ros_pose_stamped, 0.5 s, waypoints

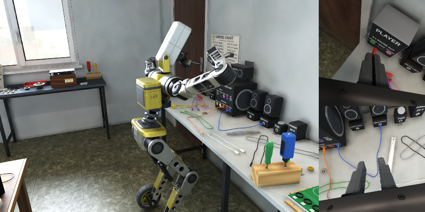R 371 -219 339, 57 1 -82, 1 -100 0, 23. L 561 573 257, 64 22 -73, 33 -95 0, 2. Base. Camera -583 -1408 698, 36 87 -33, 92 -39 -4
right_pose: {position: {x: 0.3706, y: -0.2192, z: 0.3388}, orientation: {x: -0.954, y: -0.002, z: -0.301, w: 0.002}}
right_gripper: {position: 0.0233}
left_pose: {position: {x: 0.5615, y: 0.5728, z: 0.2567}, orientation: {x: -0.918, y: -0.154, z: -0.360, w: 0.059}}
left_gripper: {position: 0.0024}
base: {forward: 0.0000, left: 0.0000, turn_left: 0.000}

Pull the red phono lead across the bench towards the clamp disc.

right_pose: {position: {x: 0.3712, y: -0.2189, z: 0.3382}, orientation: {x: -0.954, y: -0.002, z: -0.301, w: 0.002}}
left_pose: {position: {x: 0.5582, y: 0.5848, z: 0.3679}, orientation: {x: -0.895, y: -0.148, z: -0.415, w: 0.070}}
left_gripper: {position: 0.0000}
base: {forward: 0.0000, left: -0.0001, turn_left: 0.000}
